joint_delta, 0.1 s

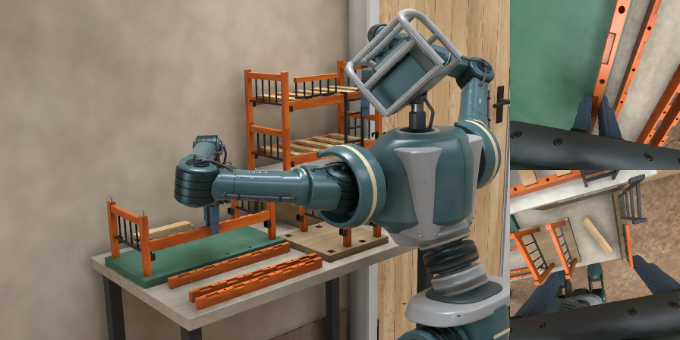R joints 142 48 -97 103 -46 112 -118, 329 -209 1121, -1 0 -100, 0 -100 0, 110. L joints 109 68 -103 111 -82 92 -48, 411 324 875, -1 0 -100, -100 0 1, 11. Torso joints 256. Base. Camera -951 1209 1406, 78 -59 -23, -61 -79 -4

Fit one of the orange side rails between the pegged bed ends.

L497503486505491481500489 B500500500
